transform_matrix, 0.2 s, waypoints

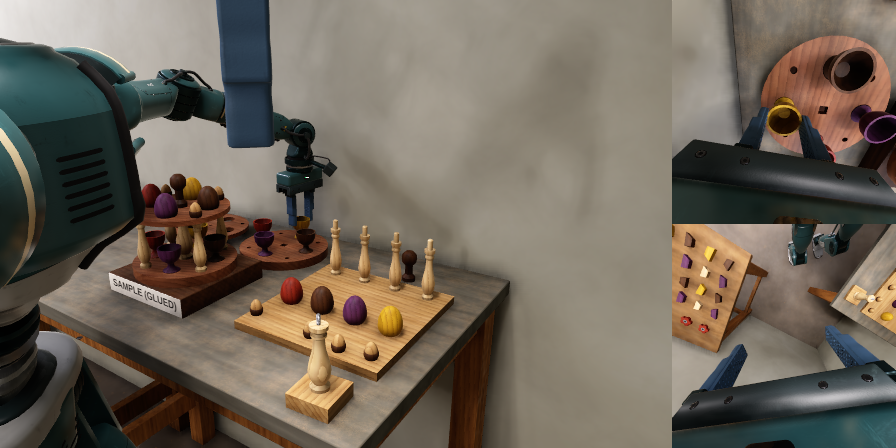R 297 -291 456, 0 0 -100, 0 100 0, 110. L 383 658 69, -1 0 -100, -77 -64 0, 43. Base. Camera 303 -603 492, 12 94 -33, 99 -13 -1
right matrix: -1.000 0.002 0.001 0.297 0.002 1.000 0.001 -0.291 -0.001 0.001 -1.000 0.456; gripper: 0.110
left matrix: 0.641 -0.768 -0.005 0.383 -0.768 -0.641 0.004 0.658 -0.006 0.002 -1.000 0.069; gripper: 0.043
base: 0.000 0.000 0.000

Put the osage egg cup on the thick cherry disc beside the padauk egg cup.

right matrix: -1.000 0.002 0.000 0.298 0.002 1.000 0.000 -0.291 0.000 0.000 -1.000 0.456
left matrix: 0.641 -0.767 -0.007 0.383 -0.767 -0.641 0.003 0.658 -0.007 0.004 -1.000 0.068; gripper: 0.056
